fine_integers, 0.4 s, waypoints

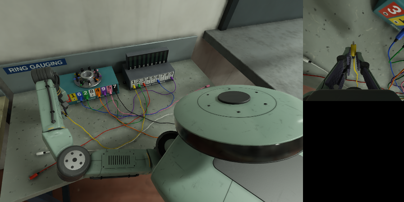R 769 127 84, 0 0 -100, 0 -100 0, 13. Base. Camera 168 288 792, 34 -55 -76, -80 -60 8
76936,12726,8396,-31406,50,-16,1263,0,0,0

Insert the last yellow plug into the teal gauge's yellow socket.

79909,5343,6957,-30393,8007,-118,0,-4,-2,0
